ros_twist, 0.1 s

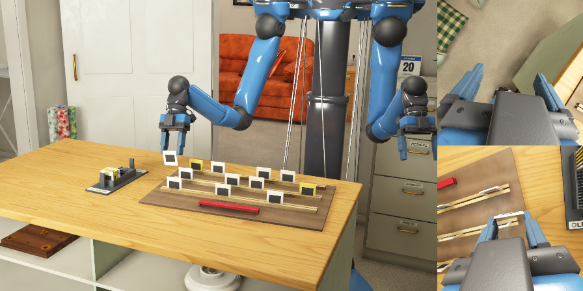R 536 -432 116, 44 6 -90, -10 -99 -11, 49. L 411 343 147, 45 17 -88, 36 -93 0, 94. Base. Camera 1997 205 629, -91 -29 -30, -31 95 1

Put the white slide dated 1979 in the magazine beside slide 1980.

right_twist: {linear: {x: 0.058, y: -0.228, z: -0.004}, angular: {x: 0.01, y: 0.01, z: -0.02}}
right_gripper: {position: 0.044}
left_twist: {linear: {x: 0.000, y: 0.000, z: 0.000}, angular: {x: 0.00, y: 0.00, z: 0.00}}
left_gripper: {position: 0.094}
cmd_vel: {linear: {x: 0.000, y: 0.000}, angular: {z: 0.00}}
